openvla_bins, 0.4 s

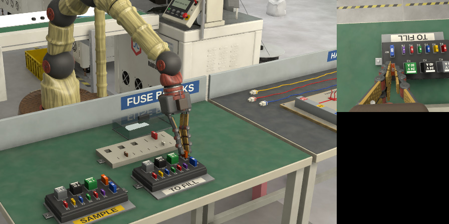R 48 117 1686, 17 98 11, -83 20 -52, 7. Base. Camera 848, 2 -92 -40

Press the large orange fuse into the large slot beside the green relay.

128 140 132 128 128 128 0 128 128 128
